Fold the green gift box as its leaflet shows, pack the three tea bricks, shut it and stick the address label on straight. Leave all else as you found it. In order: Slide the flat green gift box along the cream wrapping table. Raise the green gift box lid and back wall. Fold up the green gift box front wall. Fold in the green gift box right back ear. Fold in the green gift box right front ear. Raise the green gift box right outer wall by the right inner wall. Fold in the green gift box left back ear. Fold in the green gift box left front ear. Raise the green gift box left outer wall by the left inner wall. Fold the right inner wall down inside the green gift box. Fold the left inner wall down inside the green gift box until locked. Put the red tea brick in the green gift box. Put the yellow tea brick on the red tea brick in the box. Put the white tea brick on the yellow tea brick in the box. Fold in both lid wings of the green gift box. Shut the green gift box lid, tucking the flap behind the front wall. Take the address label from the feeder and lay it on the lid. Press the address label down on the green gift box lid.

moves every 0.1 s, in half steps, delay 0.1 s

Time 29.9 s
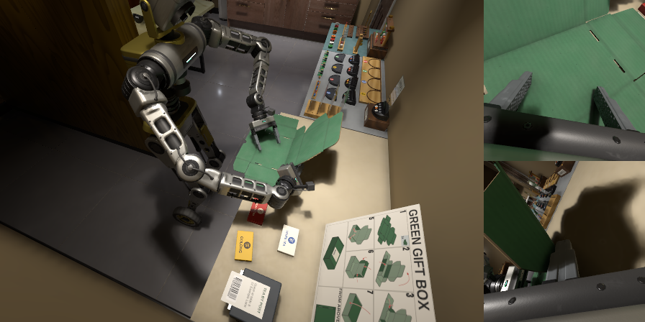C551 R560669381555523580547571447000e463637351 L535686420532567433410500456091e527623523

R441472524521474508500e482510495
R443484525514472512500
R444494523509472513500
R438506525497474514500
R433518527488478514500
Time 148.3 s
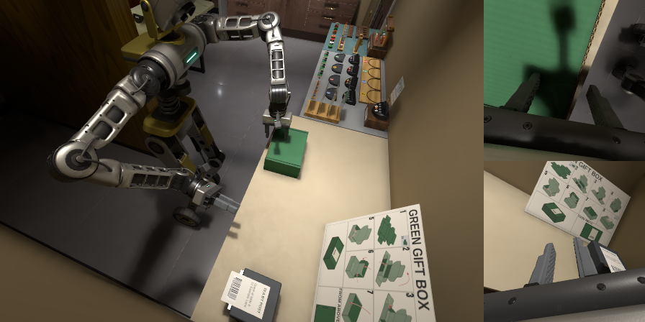C551 R497659324589511456477427435028e401600330 L541672420510599497406511533069e530584486

R469504424464500513500 L503466495497500501500
R469504424465498512503 L509454487493500505474
R471504425465498512500 L524450470486500511500
R471504425462498512500 L537448454478502516474
R472504423462498512500 L541448445475502519500
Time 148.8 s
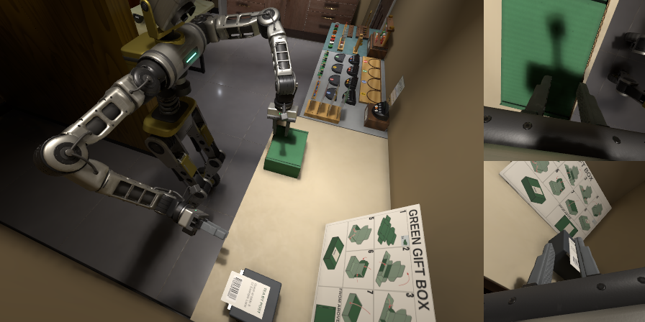C551 R488660303589506455488407464031e398597331 L545660413503599487406507533011e530584488

R469504424464498513500 L540450446475502519488
R471504425465498512500 L531460457479502514500
R472502427465498512500 L522474471486500511500
R476504441472500511500 L511486483493500505500
R483502458481500506500
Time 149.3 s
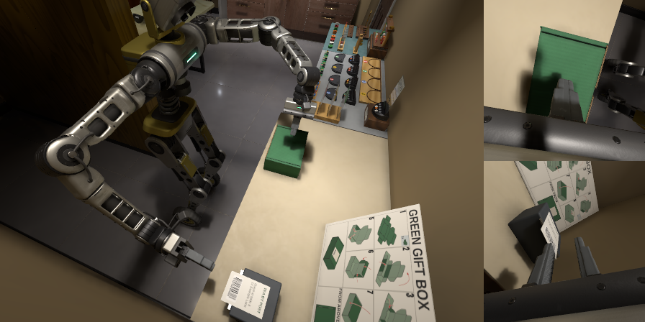C551 R480661283589503455500400495031e399598330 L553650403490595471406500533000e530589485

R492500480489500504500
R496500494
hold
hold
R513516497
R525530495500500500497
